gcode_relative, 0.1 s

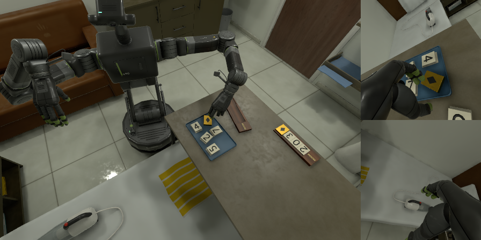R 436 -253 308, 0 0 -100, 100 0 0, 96, tips 15 -12 123, 21 106 124, 4 106 125, -13 107 122, -28 104 102. L 430 399 66, 0 0 -100, -58 82 0, 48, tips 15 -15 125, 24 -78 126, 6 -79 126, -10 -40 66, -21 -39 59. Base. Camera 918 94 849, -52 12 -84, 23 97 -1

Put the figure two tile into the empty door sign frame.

T2 G91 G1 X10.0 Y-6.9 Z-0.4 A0.1 B0.4 C-9.1 S48.7
